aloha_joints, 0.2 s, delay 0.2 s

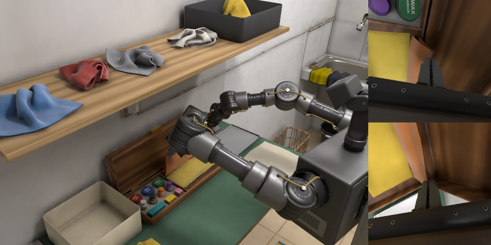R joints 106 -15 -122 48 -53 6 61, 736 60 138, 54 10 -83, 82 16 55, 2. L joints 112 27 -120 89 -60 -12 -108, 697 265 137, 54 10 -84, 82 16 55, 3. Torso joints 666. Base. Camera -331 991 1060, 67 -53 -52, -62 -79 0
[1.951, 0.466, -2.098, 1.556, -1.048, -0.208, -1.882, 0.02, 1.844, -0.259, -2.122, 0.846, -0.929, 0.107, 1.059, 0.02, 0.666, 0.000, 0.000, 0.000]

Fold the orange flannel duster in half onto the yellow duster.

[1.932, 0.481, -2.100, 1.625, -1.047, -0.261, -1.836, 0.03, 1.837, -0.224, -2.110, 0.961, -0.921, 0.032, 1.113, 0.00, 0.666, 0.000, 0.000, 0.000]
